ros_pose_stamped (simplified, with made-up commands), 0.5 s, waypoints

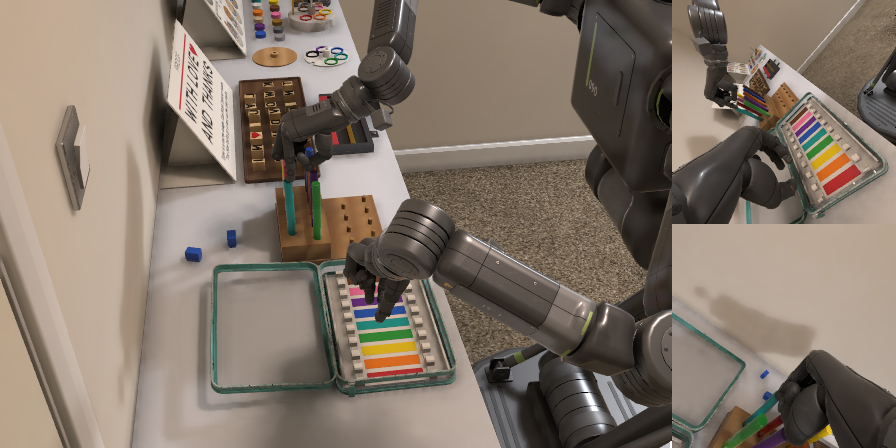R 570 -17 171, 28 3 -96, 96 5 29, 0, tips 21 44 80, 17 48 125, 6 44 75, -10 40 67, -22 39 60. L 461 264 135, 18 1 -98, -4 100 0, 20, tips 15 -29 125, 24 -64 125, 6 -64 125, -10 -41 66, -21 -39 60. Base. Camera 573 1014 851, -6 -79 -61, -100 8 -1
right_pose: {position: {x: 0.5696, y: -0.0172, z: 0.1711}, orientation: {x: 0.682, y: 0.717, z: 0.108, w: 0.095}}
right_gripper: {position: 0.0000}
right_thumb: {thumb_x: 0.0212, thumb_y: 0.0438, thumb_z: 0.0803}
right_index: {index_x: 0.0171, index_y: 0.0482, index_z: 0.1246}
right_middle: {middle_x: 0.0060, middle_y: 0.0435, middle_z: 0.0746}
right_ring: {ring_x: -0.0102, ring_y: 0.0401, ring_z: 0.0665}
right_little: {little_x: -0.0221, little_y: 0.0388, little_z: 0.0596}
left_pose: {position: {x: 0.4608, y: 0.2635, z: 0.1345}, orientation: {x: -0.022, y: 0.996, z: 0.003, w: 0.089}}
left_gripper: {position: 0.0197}
left_thumb: {thumb_x: 0.0153, thumb_y: -0.0293, thumb_z: 0.1246}
left_index: {index_x: 0.0237, index_y: -0.0644, index_z: 0.1255}
left_middle: {middle_x: 0.0061, middle_y: -0.0638, middle_z: 0.1254}
left_ring: {ring_x: -0.0102, ring_y: -0.0407, ring_z: 0.0662}
left_little: {little_x: -0.0208, little_y: -0.0388, little_z: 0.0597}
base: {forward: 0.0000, left: 0.0000, turn_left: 0.000}

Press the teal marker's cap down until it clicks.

right_pose: {position: {x: 0.5716, y: -0.0477, z: 0.1844}, orientation: {x: 0.683, y: 0.718, z: 0.095, w: 0.090}}
right_thumb: {thumb_x: 0.0214, thumb_y: 0.0446, thumb_z: 0.0803}
right_index: {index_x: 0.0169, index_y: 0.0484, index_z: 0.1250}
right_middle: {middle_x: 0.0060, middle_y: 0.0435, middle_z: 0.0745}
right_ring: {ring_x: -0.0104, ring_y: 0.0399, ring_z: 0.0670}
right_little: {little_x: -0.0216, little_y: 0.0387, little_z: 0.0603}
left_pose: {position: {x: 0.4643, y: 0.2636, z: 0.1330}, orientation: {x: -0.022, y: 0.996, z: 0.003, w: 0.087}}
left_gripper: {position: 0.0193}
left_thumb: {thumb_x: 0.0153, thumb_y: -0.0294, thumb_z: 0.1247}
left_index: {index_x: 0.0238, index_y: -0.0642, index_z: 0.1251}
left_middle: {middle_x: 0.0061, middle_y: -0.0631, middle_z: 0.1249}
left_ring: {ring_x: -0.0103, ring_y: -0.0404, ring_z: 0.0658}
left_little: {little_x: -0.0211, little_y: -0.0388, little_z: 0.0595}
base: {forward: 0.0002, left: -0.0001, turn_left: 0.000}
